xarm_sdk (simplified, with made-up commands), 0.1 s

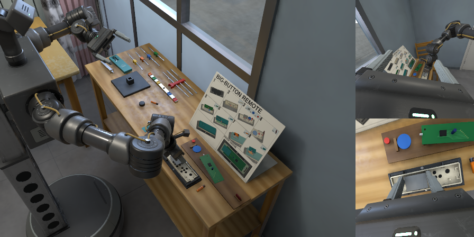R 482 -419 48, 39 -1 -92, -1 -100 0, 57. L 403 -104 444, 33 -94 -7, -87 -28 -40, 110. Base. Camera 10 -1120 1133, 39 59 -71, 83 -56 0
right.set_servo_cartesian([482.4, -419.2, 47.5, 179.8, -23.2, -0.4])
right.set_gripper_position(441)
left.set_servo_cartesian([403.2, -103.9, 443.6, -100.0, -66.2, -151.3])
left.set_gripper_position(850)
base.move(0.0, 0.0, 0.0)

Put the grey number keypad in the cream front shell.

right.set_servo_cartesian([482.6, -419.3, 37.8, 179.8, -23.2, -0.4])
right.set_gripper_position(419)
left.set_servo_cartesian([403.2, -103.7, 443.6, -99.9, -66.2, -151.3])
